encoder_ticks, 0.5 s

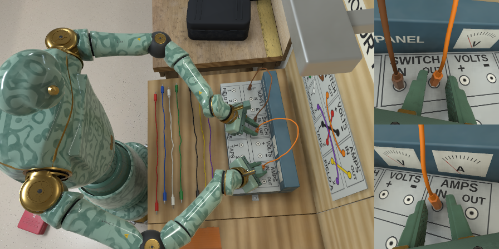R joints 85 33 -94 76 60 -36 50, 708 -146 74, 68 32 -65, 41 -91 -2, 26. L joints 88 11 -100 67 50 -50 81, 708 6 75, 73 -22 -65, -29 -96 1, 26. Torso joints 282. Base. Camera 513 -391 1109, -5 39 -92, 100 -6 -8
3013,2426,978,2917,2735,1634,2613,26,3045,2170,913,2807,2616,1474,2968,26,282,0,0,2048

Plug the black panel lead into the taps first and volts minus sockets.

3129,2532,927,3109,2871,1485,2601,26,3147,2261,894,3034,2779,1310,2967,26,283,0,0,2048
